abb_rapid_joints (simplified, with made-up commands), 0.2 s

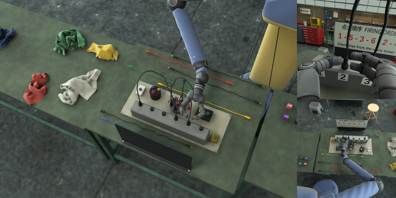R joints 34 57 -81 105 42 -24 140, 835 -308 1011, 97 17 -14, 18 -98 6, 18, tips 0 -21 159, 15 19 160, -15 20 160. Torso joints 930. Base. Camera 1499 -17 2623, -36 -31 -88, -51 86 -9
MoveAbsJ [34.0,56.7,-80.6,105.0,42.3,-24.1,139.9], v10, fine, tool0;
g_MoveTo 17.7;
Set_thumb [0.0,-20.7,158.5];
Set_index [15.2,19.5,160.4];
Set_middle [-15.2,19.6,160.0];
Set_torso [930.1];
Set_base [0.0,0.0,0.0];

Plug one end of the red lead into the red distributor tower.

MoveAbsJ [32.0,58.7,-80.6,108.6,44.2,-24.6,136.7], v200, fine, tool0;
g_MoveTo 17.4;
Set_index [15.2,19.7,160.4];
Set_middle [-15.2,20.1,160.0];
Set_base [-0.1,0.0,0.0];
